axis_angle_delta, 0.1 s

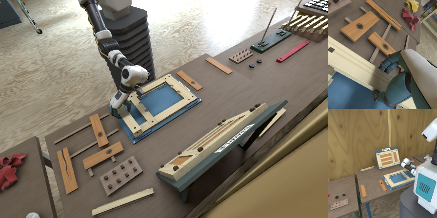R 477 -475 894, 0 1 -100, -25 -97 0, 39, tips 14 19 124, 23 73 125, 6 73 125, -10 42 56, -22 41 51. Base. Camera 988 -703 1560, -43 44 -79, 77 63 -6

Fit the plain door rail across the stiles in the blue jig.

position: 0.0 0.0 0.0; gripper: 2.4; thumb: 0.1 2.0 -0.5; index: -0.1 -1.0 -0.2; middle: 0.0 -1.0 -0.3; ring: 0.0 0.0 0.0; little: 0.1 -0.1 0.1
base: 0.0 0.0 0.0
